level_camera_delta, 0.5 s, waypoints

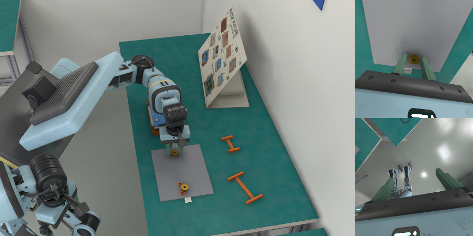R -287 990 620, 0 100 0, -29 0 -96, 110. L -5 1312 1154, 0 100 0, -99 0 -13, 36. Base. Camera 1337, 0 70 72, 100 0 0

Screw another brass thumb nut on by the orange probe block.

R500500500 L500501500500500500466 B500500500
